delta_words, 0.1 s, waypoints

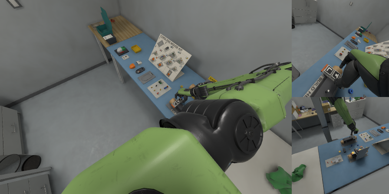R 267 693 352, -4 99 -14, -72 7 69, 24, tips 15 20 124, 15 74 126, 6 43 74, -10 40 66. Base. Camera 838, 0 88 48, 100 0 0

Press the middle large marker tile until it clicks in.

R right 1 up 12 tipnear 3 ccw 5 tipleft 4 open 1t499500501i500500500m500500500r500501499 B500500500
